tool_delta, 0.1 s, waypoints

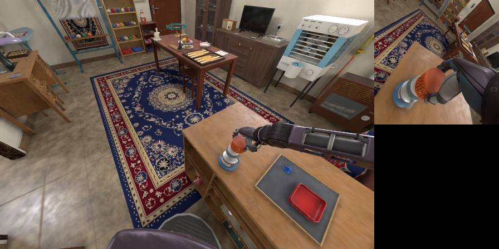R 239 477 311, 0 100 0, -31 0 95, 60, tips 12 4 104, 21 76 105, 5 77 105, -9 36 47, -18 35 43. Base. Camera 675, 0 75 66, 100 0 0

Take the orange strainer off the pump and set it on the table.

R476491493500500508486t502533495i497482499m500483497r500500500l501499501 B500500501
